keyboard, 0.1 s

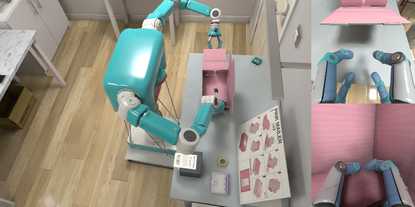R 227 1330 754, 42 86 28, 58 -2 -81, 11, tips 0 -11 122, 12 0 118, 0 13 122, -14 0 119. L 231 1275 1184, -8 64 -77, -75 -55 -38, 54, tips 0 34 123, 33 0 123, 0 -34 123, -33 0 123. Base. Camera 2160, -11 85 52, 99 12 0

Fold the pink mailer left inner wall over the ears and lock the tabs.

R> x11 L> a1 r5 s8
